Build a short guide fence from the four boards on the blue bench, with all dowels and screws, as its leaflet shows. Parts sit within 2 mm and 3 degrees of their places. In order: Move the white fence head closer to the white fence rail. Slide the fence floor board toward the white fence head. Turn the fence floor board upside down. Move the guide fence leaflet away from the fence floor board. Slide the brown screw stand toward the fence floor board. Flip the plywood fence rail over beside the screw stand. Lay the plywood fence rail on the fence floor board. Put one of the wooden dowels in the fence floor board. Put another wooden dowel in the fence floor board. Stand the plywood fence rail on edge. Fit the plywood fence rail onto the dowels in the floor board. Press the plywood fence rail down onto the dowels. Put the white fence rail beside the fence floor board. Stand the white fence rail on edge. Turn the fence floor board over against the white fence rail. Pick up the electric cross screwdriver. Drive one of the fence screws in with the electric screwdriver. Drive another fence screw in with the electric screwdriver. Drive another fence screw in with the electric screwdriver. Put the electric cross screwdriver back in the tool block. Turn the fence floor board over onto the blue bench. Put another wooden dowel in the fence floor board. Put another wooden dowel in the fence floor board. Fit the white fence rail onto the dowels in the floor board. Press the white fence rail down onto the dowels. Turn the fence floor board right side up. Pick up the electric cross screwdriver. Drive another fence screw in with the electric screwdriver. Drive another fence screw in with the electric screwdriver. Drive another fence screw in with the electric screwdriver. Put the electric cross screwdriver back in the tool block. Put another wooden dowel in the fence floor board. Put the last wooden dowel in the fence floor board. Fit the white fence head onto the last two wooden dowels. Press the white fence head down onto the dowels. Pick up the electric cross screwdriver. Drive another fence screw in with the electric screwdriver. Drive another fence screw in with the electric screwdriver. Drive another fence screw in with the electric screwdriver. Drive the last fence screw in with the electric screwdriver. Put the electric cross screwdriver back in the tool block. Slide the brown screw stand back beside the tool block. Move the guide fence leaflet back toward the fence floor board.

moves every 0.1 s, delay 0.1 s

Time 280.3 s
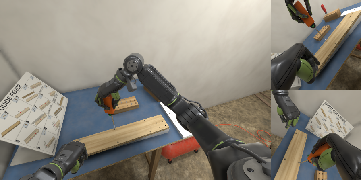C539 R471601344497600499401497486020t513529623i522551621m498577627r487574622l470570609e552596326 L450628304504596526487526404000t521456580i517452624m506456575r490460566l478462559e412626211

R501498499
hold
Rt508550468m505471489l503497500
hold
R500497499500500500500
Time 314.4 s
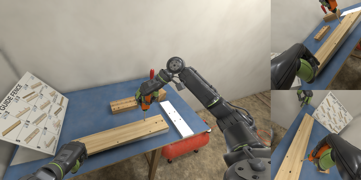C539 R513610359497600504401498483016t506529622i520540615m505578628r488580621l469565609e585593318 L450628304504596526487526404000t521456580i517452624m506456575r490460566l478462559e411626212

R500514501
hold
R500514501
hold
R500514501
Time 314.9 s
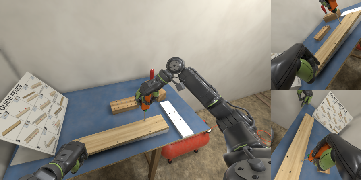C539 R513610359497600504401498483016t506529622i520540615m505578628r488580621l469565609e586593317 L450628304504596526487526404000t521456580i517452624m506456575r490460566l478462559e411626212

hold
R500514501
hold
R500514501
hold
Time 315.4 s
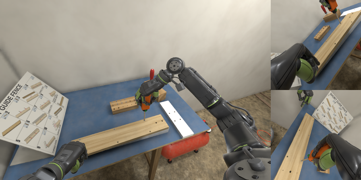C539 R513611359497600504401498483016t506529622i520540615m505578628r488580621l469565609e586593317 L450628304504596526487526404000t521456580i517452624m506456575r490460566l478462559e411626212

hold
hold
R500514500
hold
R500514501
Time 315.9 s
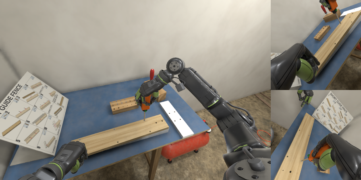C539 R513611359497600504402498483016t506529622i520540615m505578628r488580621l469565609e586593317 L450628304504596526487526404000t521456580i517452624m506456575r490460566l478462559e411626212

hold
R500514501
hold
hold
hold
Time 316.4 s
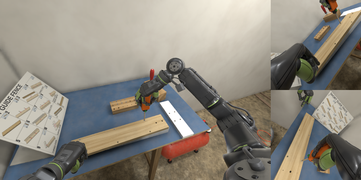C539 R513611359497600504402498483016t506529622i520540615m505578628r488580621l469565609e586593317 L450628304504596526487526404000t521456580i517452624m506456575r490460566l478462559e411626212

hold
R500514501
hold
hold
hold
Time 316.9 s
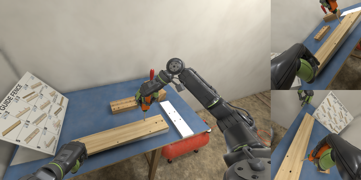C539 R513611359497600504402498482016t505528622i520539615m505578628r488580621l469565609e586593317 L450628304504596526487526404000t521456580i517452624m506456575r490460566l478462559e411626212

hold
hold
hold
R500515501
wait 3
R500509501
R500504501
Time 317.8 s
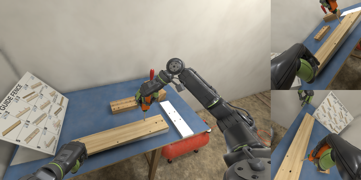C539 R513611359497600504402498482016t505528622i520539615m505578628r488580621l469565609e586593317 L450628304504596526487526404000t521456580i517452624m506456575r490460566l478462559e411626213

R500498501
R500491500
R500481499
R500475498i500496497m501467488l505497500
R499481497
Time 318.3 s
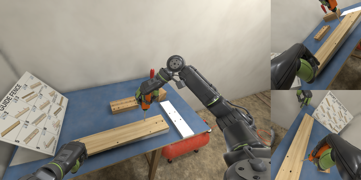C539 R514608358498600501401498484016t506530622i520541616m504579628r487580621l468564609e585591317 L450628304504597526487526404000t521456580i517452624m506456575r490460566l478462559e411626211

hold
hold
R500498499t515550468l505496499
hold
hold
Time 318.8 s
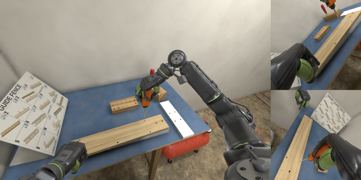C539 R514604358498600502401498484016t506529622i520541616m505579628r487580621l468563609e585590318 L450628304504597526487526404000t521456580i517452624m506456575r490460566l478462559e411626211

hold
hold
R500498499
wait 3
R502485504
R504475510500501500500
R507476519500506500500
R509485525500512500500
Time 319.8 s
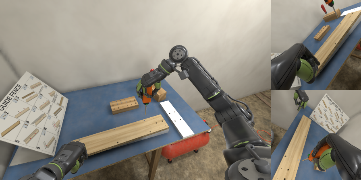C539 R515599360498600502401498485016t506529622i520541616m505579628r487580621l468563609e583587320 L450628304504597526487526404000t521456580i517452624m506456575r490460566l478462559e411626211

R511491529500517501500
R511496530500518501500t514550469r501491499
R511497531500518500500
R511497531501518500500
R511497531501519500500
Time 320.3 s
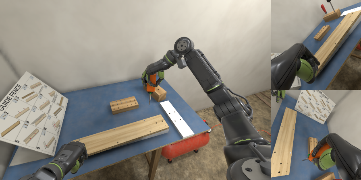C539 R520595377498600500401498514016t506529622i520541616m505579628r488580621l469563609e582584323 L450628303504597526487526404000t521456580i517452624m506456575r490460566l478462559e411626211

R511497530500519500500
R511497530500518500500
R511497531501518500500
R511497531501518500500
R511497531501519500500
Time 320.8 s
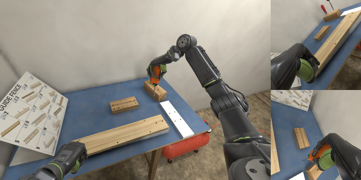C539 R527595394498600500411498546016t506529622i520541616m505579628r488580621l469563609e579580326 L450628303504597526487526404000t521456580i517452624m506456575r490460566l478462559e411626211

R511497530501519501500
R511497530501518501500
R512497531501518500500
R511498531500518500500
R510504529500516500500t513550469l506497499
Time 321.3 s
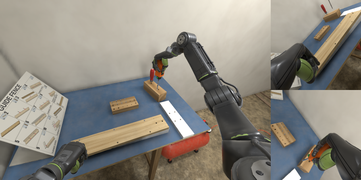C539 R533595412497600500432498574016t506529622i520541616m505579628r488580621l469563609e573576330 L450628303504597526487526404000t521456580i517452624m506456575r490460566l478462559e411626211

R509511526501513499500
R507517519501508499500
R504518511
R502511504
R500502500
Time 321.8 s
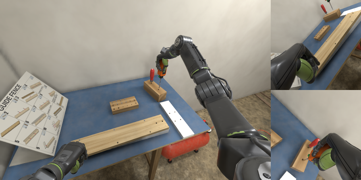C539 R538603424497600499448499585016t506529622i520541616m505579628r488580621l469563609e565572333 L450628303504597526487526404000t521456580i517452624m506456575r490460566l478462559e411626210

hold
hold
hold
hold
R497501500502500498500
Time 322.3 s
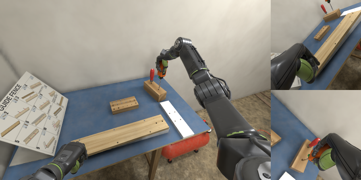C539 R538604425498600500448499585016t506529622i520541616m505579628r488580621l469563609e564572333 L450628303504597526487526404000t521456580i517452624m506456575r490460566l478462559e411626210

R494505501503500498500
hold
R498499499501500499500
hold
hold
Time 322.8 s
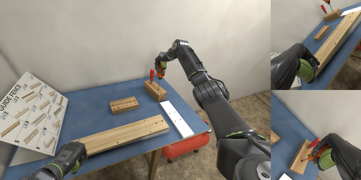C539 R536607426500600502448498585016t506529622i520541616m505579628r488580621l469563609e564573333 L450628303504597526487526404000t521456580i517452624m506456575r490460566l478462559e411626210

hold
R500500498
R500502498
R499503498
R499503498
R500503498
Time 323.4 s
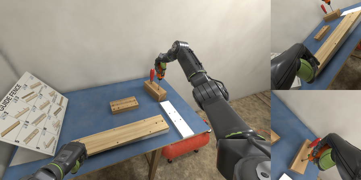C539 R536609426500600502448498585016t506529622i520541616m505579628r488580621l469563609e564574333 L450628303504597526487526404000t521456580i517452624m506456575r490460566l478462559e411626210

R500503498
R499503498
R499502498
R500500498t513550470i500495497r501492499l506498499
hold
